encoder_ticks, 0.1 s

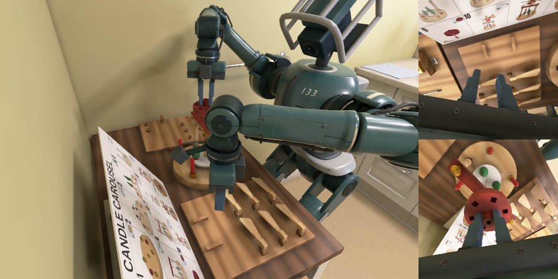R joints 137 29 -109 100 -50 82 4, 408 -76 1071, 8 13 -99, -86 51 0, 19. L joints 122 39 -115 84 -66 89 12, 512 231 982, 0 0 -100, -47 -88 0, 28. Torso joints 286. Base. Camera 699 553 1388, -37 -75 -55, -90 43 2
3605,2383,812,3183,1475,2980,2096,19,3432,2489,741,3006,1301,3060,2182,28,286,0,0,2048

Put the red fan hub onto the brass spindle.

3603,2384,811,3186,1473,2977,2097,9,3432,2489,741,3006,1301,3060,2181,28,286,0,0,2048
